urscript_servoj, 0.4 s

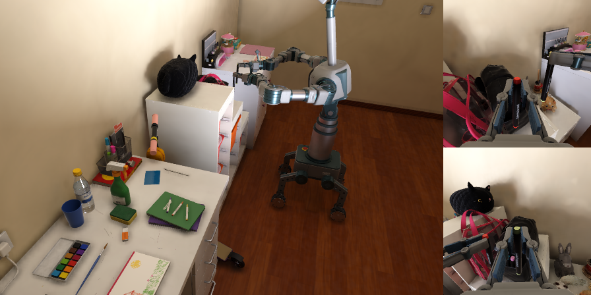R joints 100 47 -89 118 -5 -47 -79, 663 -87 230, 92 40 2, 40 -90 -17, 14. L joints 113 39 -104 115 2 -45 -91, 660 25 203, 87 -49 -12, -50 -85 -16, 14. Torso joints 167. Base. Camera 210 2045 1053, 21 -79 -58, -96 -28 4
servoj([1.7481, 0.8247, -1.5464, 2.0647, -0.0882, -0.8249, -1.3783]) # right
rq_move(217) # right
servoj([1.9747, 0.6788, -1.8093, 2.0026, 0.0334, -0.7859, -1.5921]) # left
rq_move(217) # left
set_torso([0.167])
set_base([0.000, 0.000, 0.0000])

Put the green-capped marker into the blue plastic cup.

servoj([2.0456, 0.9549, -1.5917, 2.3310, 0.4452, -1.0713, -1.6503]) # right
rq_move(232) # right
servoj([1.9042, 0.9024, -1.7656, 2.3184, -0.0547, -0.8542, -1.5182]) # left
rq_move(232) # left
set_base([0.000, 0.000, -0.0003])
